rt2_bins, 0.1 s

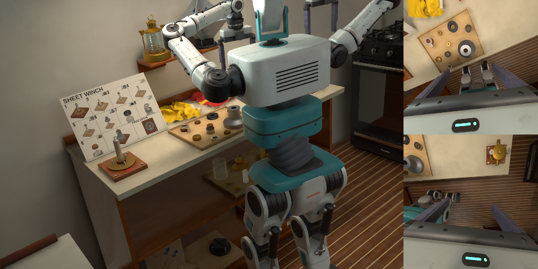R 311 -402 1218, 0 0 -100, 0 -100 0, 128. L 374 -14 1140, -1 3 -100, -7 -100 -3, 128. Base. Camera -1112 752 1648, 84 -31 -44, -40 -90 -13

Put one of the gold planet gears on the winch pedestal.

0 128 128 128 128 128 128 0 126 134 113 127 128 124 0 128 128 128
